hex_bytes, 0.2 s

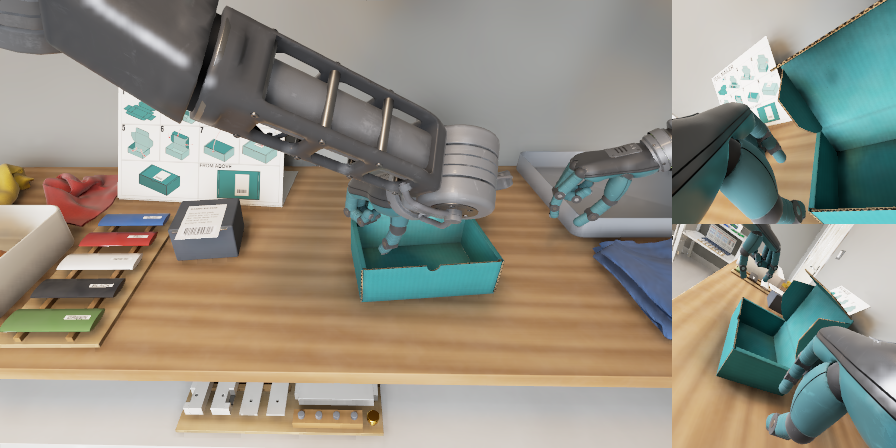R 382 345 536, -25 97 6, -94 -26 25, 14, tips 15 27 124, 15 67 125, 7 43 74, -10 40 66. L 51 324 466, -13 97 23, 48 26 -84, 30, tips 15 -16 124, 15 -77 125, 6 -43 74, -10 -40 66. Base. Camera 471, -1 55 83, 100 1 0

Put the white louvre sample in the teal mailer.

800800800800800800DB0800800800800800800800800800800800800800800800800800800B078008008008008008008008008008008008008008008C3
